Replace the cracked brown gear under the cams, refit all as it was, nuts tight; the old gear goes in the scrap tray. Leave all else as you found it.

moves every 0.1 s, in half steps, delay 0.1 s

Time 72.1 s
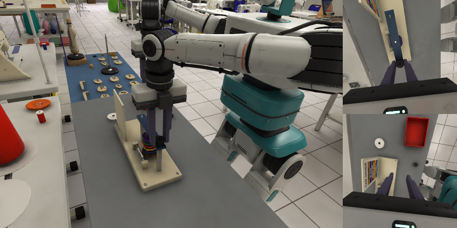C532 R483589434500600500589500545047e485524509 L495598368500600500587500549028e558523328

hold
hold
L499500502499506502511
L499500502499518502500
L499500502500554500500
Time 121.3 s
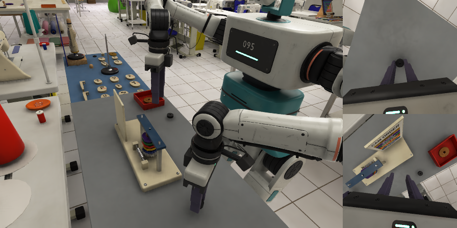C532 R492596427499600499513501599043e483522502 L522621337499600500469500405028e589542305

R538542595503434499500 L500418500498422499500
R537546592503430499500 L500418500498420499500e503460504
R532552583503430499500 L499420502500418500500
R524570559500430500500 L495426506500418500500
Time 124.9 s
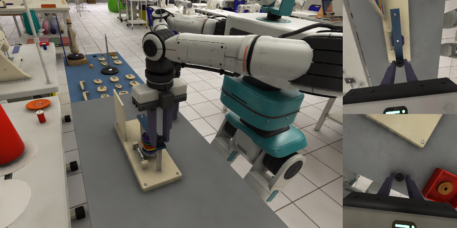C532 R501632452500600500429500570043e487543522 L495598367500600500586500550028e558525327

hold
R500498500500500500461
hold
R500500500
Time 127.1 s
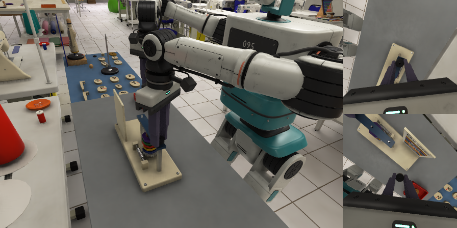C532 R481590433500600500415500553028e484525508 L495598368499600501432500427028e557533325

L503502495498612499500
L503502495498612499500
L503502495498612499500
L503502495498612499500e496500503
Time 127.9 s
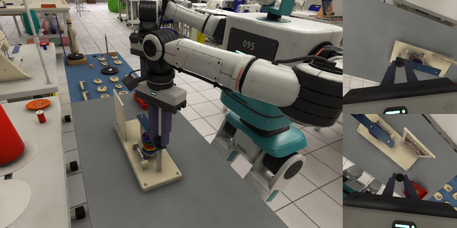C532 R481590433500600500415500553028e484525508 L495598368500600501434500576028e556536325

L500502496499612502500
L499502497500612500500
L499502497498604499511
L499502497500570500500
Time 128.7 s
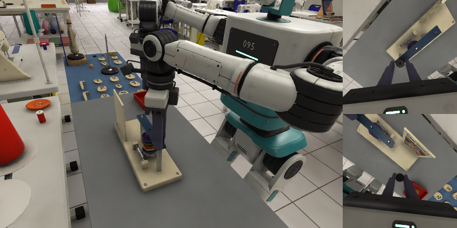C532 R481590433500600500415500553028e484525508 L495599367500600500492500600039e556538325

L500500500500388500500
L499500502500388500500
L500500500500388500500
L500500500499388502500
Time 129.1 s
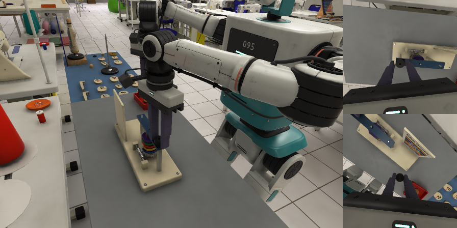C532 R481590433500600500415500553028e484525508 L495599367500600500420501561039e556536325

L500500500501390503500
L500500500502390501500
L500500500500388500500
L500500500500388500500
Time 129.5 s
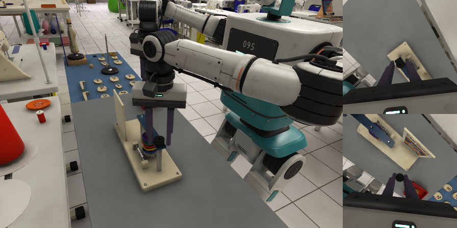C532 R481590433500600500415500553028e484525508 L495599367500600500402500482039e557535325

L500500500499388502500e502486501
L500500500499388502500
L500500500500390500500
L500500500502390501500
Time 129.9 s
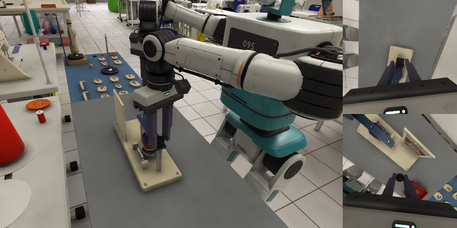C532 R481590433500600500415500553028e484525508 L495599367500600500448500415039e557533325

L500500500499388502500
L500500500499388502500
L500500500500388500500
L500500500500388500500e500484504
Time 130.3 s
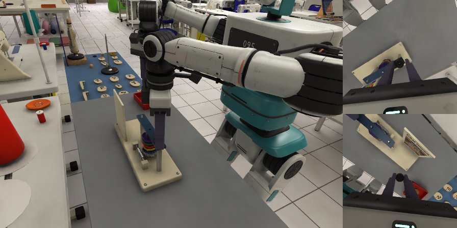C532 R481590433500600500415500553028e484525508 L495599367500600500529500404039e557531325

L500500500500390500500
L500498500499390502500
L500500500499388502500
L500500500500388500500
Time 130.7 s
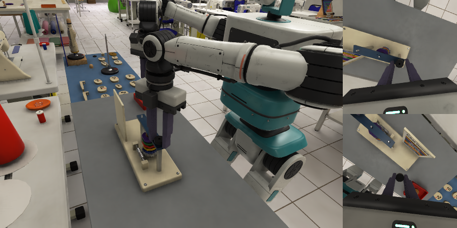C532 R481590433500600500415500553028e484525508 L495599367500600500585500448039e557529326

L500500500500388500500
L500500500500388500500
L502500501500396500461
L500500500499430502500e503486504
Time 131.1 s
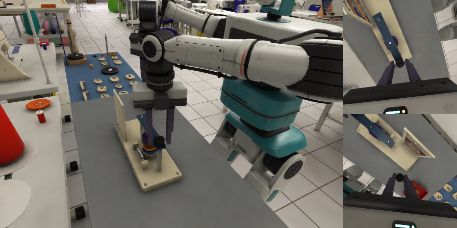C532 R481590433500600500415500553028e484525508 L495599367500600500593500537039e558526327

L500500500499466502500
hold
hold
hold
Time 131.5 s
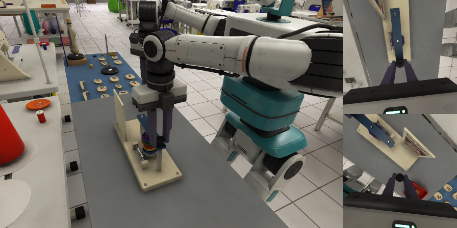C532 R481590433500600500415500553028e484525508 L495599367500600500587500550028e558525327

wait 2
L500500500501546498500
L500500500501592498500
L500500500501610498500
L500500500501612498500
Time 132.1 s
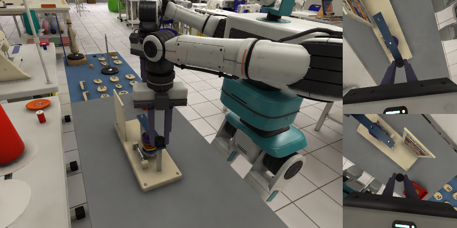C532 R481590433500600500415500553028e484525508 L495599367499600500600501498028e558527326

L502500501501612498500
L502500501501612498500
L503500499499612497500
L503500499499610497500e497504501
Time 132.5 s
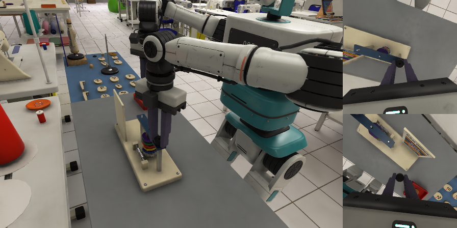C532 R481590433500600500415500553028e484525508 L495599367499600500565501424028e558530325

L503500499499610497500
L503500499499612497500
L503500499497612496500
L504500497498612499500
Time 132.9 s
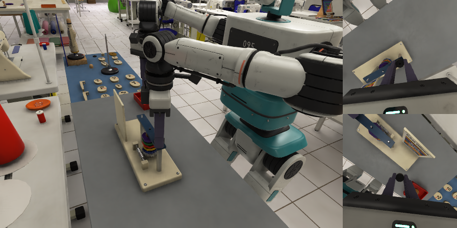C532 R481590433500600500415500553028e484525508 L494599368500600501488501401028e557532325

L504500497498612499500
L504500497496612498500
L504500497498612499500
L502500496498612499500
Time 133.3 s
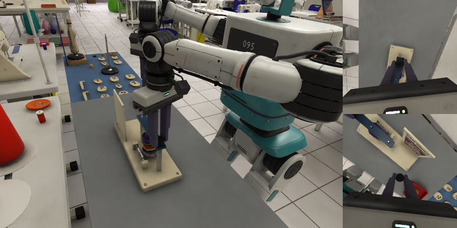C532 R481590433500600500415500553028e484525508 L495599368500600501418501443028e557535325

L503500495498610499500
L503500495497610501500e500500500
L502500496497612501500
L500500496497612501500
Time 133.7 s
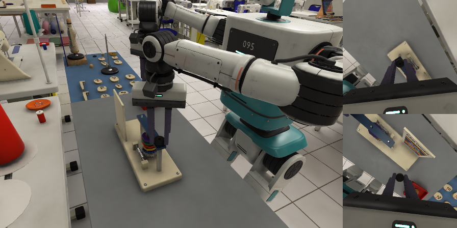C532 R481590433500600500415500553028e484525509 L495599368500600501403500523028e557536325

L500500496497612501500
L500500496498612499500
L500500496500612500500
L500500496499610502500
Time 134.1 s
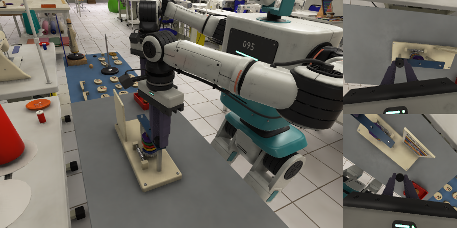C532 R481590433500600500415500553028e484525508 L495599368500600501452500588028e557537325

L499500497500610500500
L499500497500604500512
L499500497500572500500
L499500497500526500500
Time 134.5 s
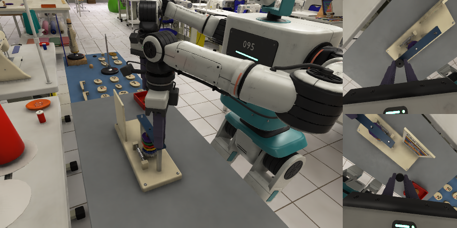C532 R481590433500600500415500553028e484525508 L495599367500600500521500598028e556539325

L498500499499464502500e499488502
L499500502499414502500
L499498502500394500500
L500500500500390500500
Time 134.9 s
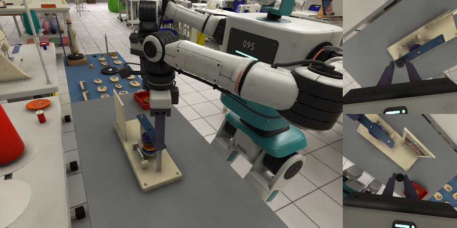C532 R481590433500600500415500553028e484525508 L495599367500600500482500598040e557537325

L500500500500388500500
L500500500500388500500
L500500500499388502500
L500500500499388502500
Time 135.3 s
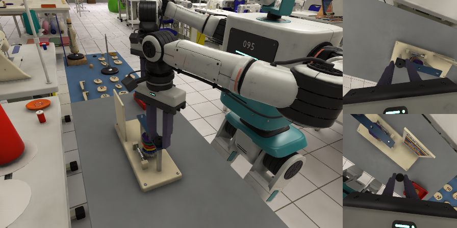C532 R481590433500600500415500553028e484525508 L495599367500600500410500543040e556536325

L500500500502388501500
L500500500502388501500e503490499
L500500500500388500500
L500498500499390502500
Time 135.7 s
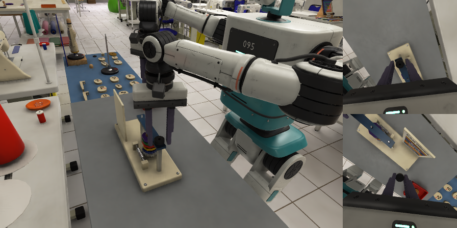C532 R481590433500600500415500553028e484525508 L495599367500600500408500461040e557534325

L500500500499390502500
L500500500500388500500
L500500500500388500500e501486503
L500500500499388502500
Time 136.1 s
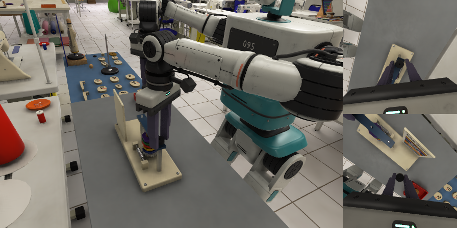C532 R481590433500600500415500553028e484525508 L495599367500600500467500406040e557532325

L500498500499390502500
L500500500502390501500
L500500500502388501500
L500500500500388500500
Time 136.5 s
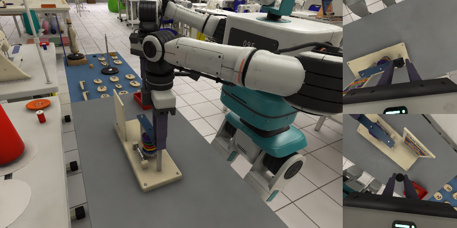C532 R481590433500600500415500553028e484525508 L495599367500600500548500412040e557531325

L500498500500388500500
L500500500500388500500e503482504
L501500498500388500500
L500500500499390502500
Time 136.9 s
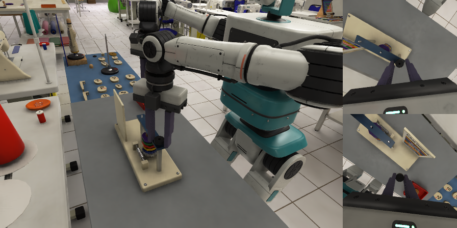C532 R481590433500600500415500553028e484525508 L495599367500600500597500477040e558527326

L502500501500390500500
L500500500500396500460
L498498499500428500500
L500500500500466500500
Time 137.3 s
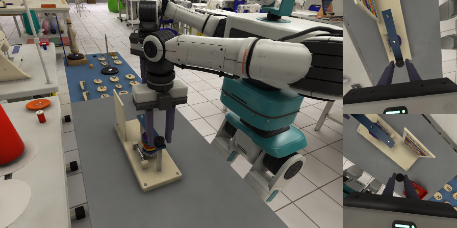C532 R481590433500600500415500553028e484525508 L495599367500600500589500546040e558525326

L500500500500488500500
hold
hold
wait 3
L500500500500548500500
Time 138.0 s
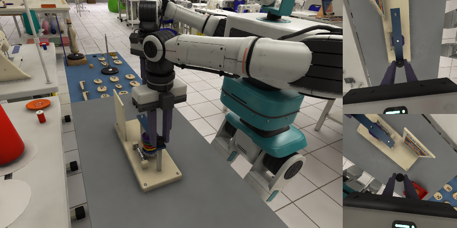C532 R481590433500600500415500553028e484525508 L495599367500600500586500551028e558525327

L500500500500594500500
L500500500500610500500
L500500500498610499500
L502500501498612499500
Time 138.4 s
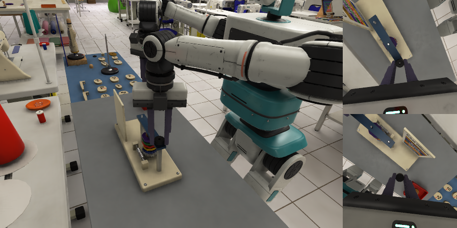C532 R481590433500600500415500553028e484525508 L495599367500600500599500488028e558528326

L502500501501612498500
L502500501501612498500
L503500499499612497500e497506501
L503500499499612497500
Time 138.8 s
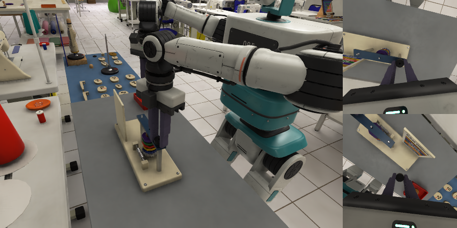C532 R481590433500600500415500553028e484525509 L494599367499600500557501418028e557531325

L503500499499612497500
L503500499498612499500
L504500497498612499500
L504500497498612499500
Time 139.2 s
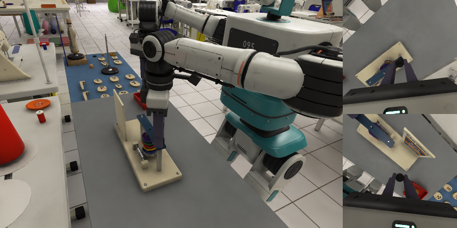C532 R481590433500600500415500553028e484525509 L494599368499600501477501403028e557533325

L504500497498610499500
L504500497498610499500
L502500496498612499500e500500500
L503500495498612499500
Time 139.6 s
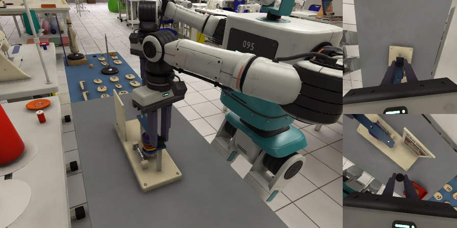C532 R481590433500600500415500553028e484525508 L495599368500600501412500452028e557535325

L503500495498612499500
L503500495497612501500
L500500496497610501500
L500500496497610501500
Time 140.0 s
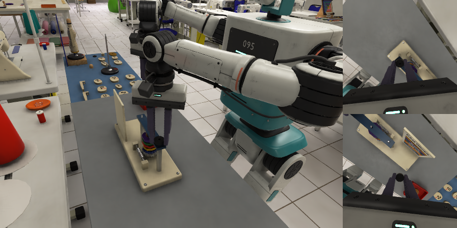C532 R481590433500600500415500553028e484525508 L495599368500600501406500533028e557536325

L500500496497612501500
L500500496498612499500
L500500496498612499500
L499500497500610500500
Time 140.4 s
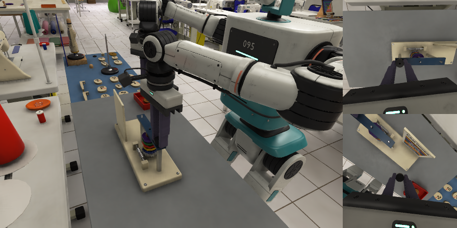C532 R481590433500600500415500553028e484525508 L495599368500600501461500592028e556538325

L499500497498604499512
L499500497498572499500
L499500497500526500500
L498500499499464502500e503490499
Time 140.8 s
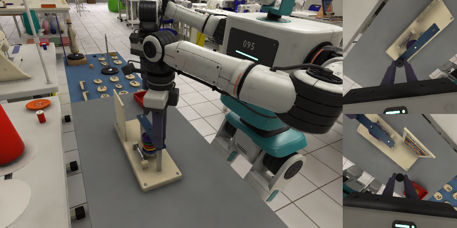C532 R481590433500600500415500553028e484525508 L495599367500600500523500597028e556539324

L498500499499414502500
L500500500500392500500
L500500500500388500500
L500500500500388500500
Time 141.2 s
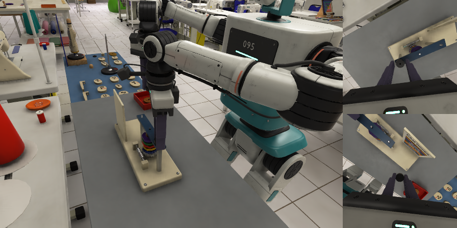C532 R481590433500600500415500553028e484525508 L495599367500600500462500592040e556537325

L500500500502388501500
L500500500502388501500
L500500500500390500500
L500500500500390500500e502486501
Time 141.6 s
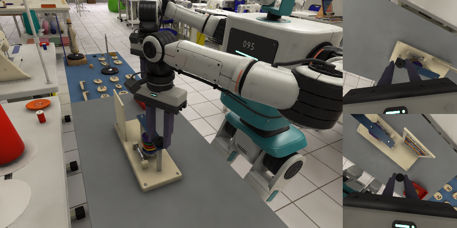C532 R481590433500600500415500553028e484525508 L495599367500600500406500533040e557536325

L502500501500388500500
L502500501499388502500
L500500500499388502500
L498500499500388500500
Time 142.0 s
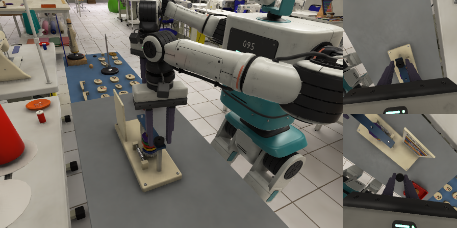C532 R481590433500600500415500553028e484525508 L495599367500600500412500452040e557534325

L500500500500388500500
L500500500500390500500
L500500500499390502500
L500500500499388502500e501486503
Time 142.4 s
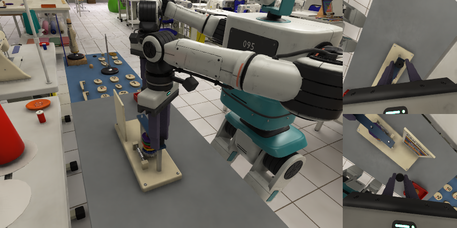C532 R481590433500600500415500553028e484525508 L495599367500600500477500403040e557533325

L499500502502388501500
L500500500502388501500
L500500500500388500500
L500498500499390502500
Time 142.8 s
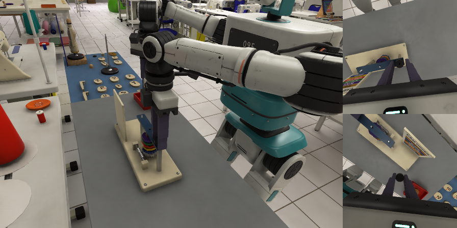C532 R481590433500600500415500553028e484525508 L495599367500600500557500418040e557530325

L500500500499390502500
L501500498500388500500e500484504
L500500500500388500500
L500500500500388500500
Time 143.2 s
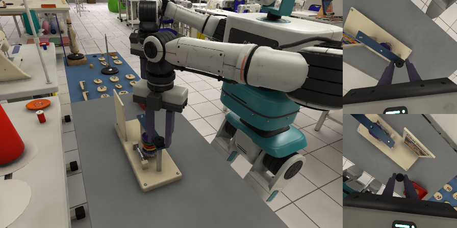C532 R481590433500600500415500553028e484525508 L495599367500600500597500477040e558528326

L500500500500396500460
L500500500500430500500
L500500500500466500500
hold
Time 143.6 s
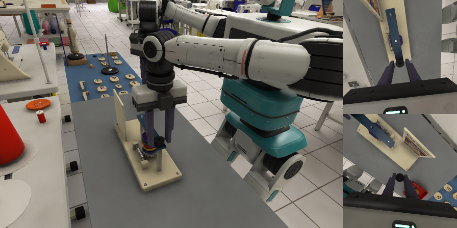C532 R481590433500600500415500553028e484525508 L495599367500600500588500548038e558526326

L500500500500498500500
hold
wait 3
L500500500500546500500
L500500500500594500500
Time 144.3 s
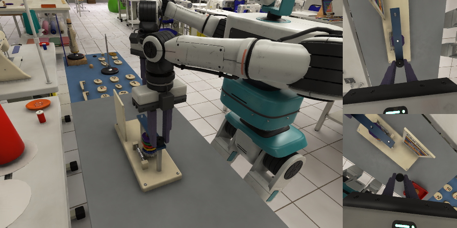C532 R481590433500600500415500553028e484525508 L495599367500600500588500547028e558526326

L500500500500610500500
L500500500501610498500
L502500501501612498500
L502500501501612498500e498508499
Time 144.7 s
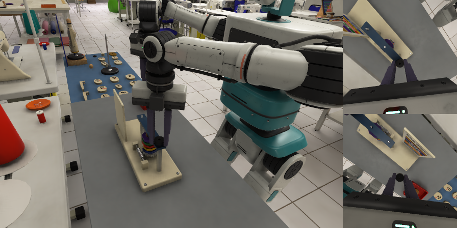C532 R481590433500600500415500553028e484525509 L495599367500600500595500467028e557530325

L502500501499612497500
L503500499499612497500
L503500499499612497500
L503500499499612497500
